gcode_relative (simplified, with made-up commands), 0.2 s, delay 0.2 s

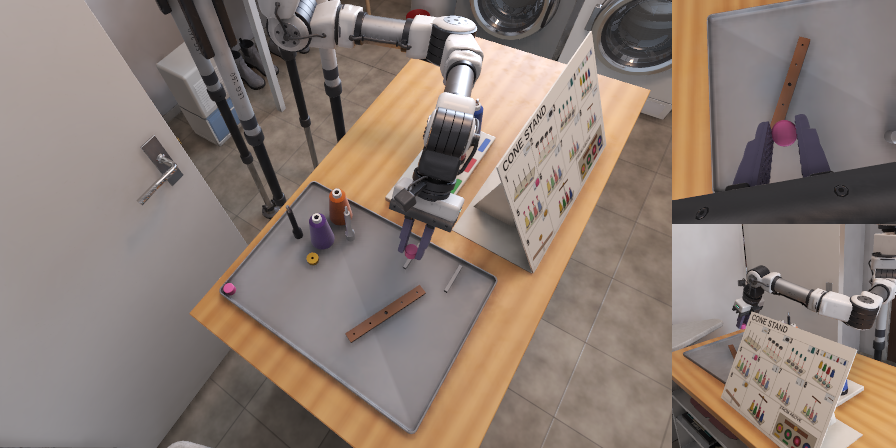R 809 -148 165, 21 -46 -86, -91 -41 0, 23. Base. Camera 1020 -397 820, -45 23 -86, 60 79 -11

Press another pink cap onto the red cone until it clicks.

G91 G1 X-21.0 Y38.7 Z11.3 A-0.1 B0.4 C1.6 S0.0
